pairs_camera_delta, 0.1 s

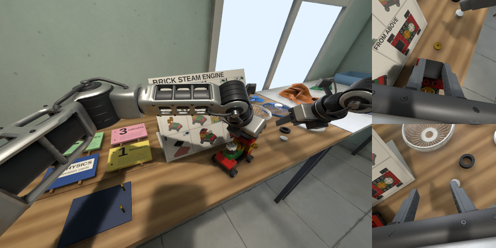R 383 -6 472, -2 27 96, 100 -1 2, 57. L 207 29 429, 52 40 76, 60 45 -65, 31. Base. Camera 1130, 0 -82 -57

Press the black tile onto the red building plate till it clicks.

R: position x=+0 y=+0 z=+0 | L: position x=+0 y=+0 z=+0 rotation rx=-0.3 ry=+0.0 rz=+0.0 grip=-11 | base forward=+0 left=+0 turn_left=+0.0
